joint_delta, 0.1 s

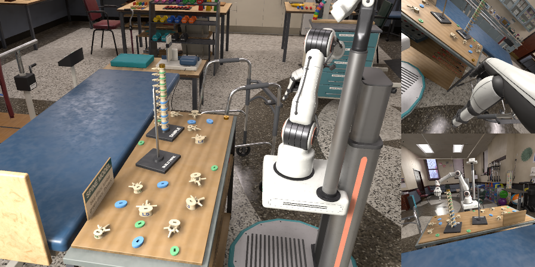R joints 110 14 99 4 100 -150, 19 -465 174, 0 0 -100, 100 0 0, 97, tips 21 -16 175, 22 143 178, 9 62 105, -14 57 94, -30 55 85. Torso joints 391. Base. Camera 246 1323 903, 14 -87 -48, -99 -16 0

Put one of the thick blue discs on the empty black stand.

R500497494495509501500t500500500i500505498m500500500l500500500 T474 B500500500
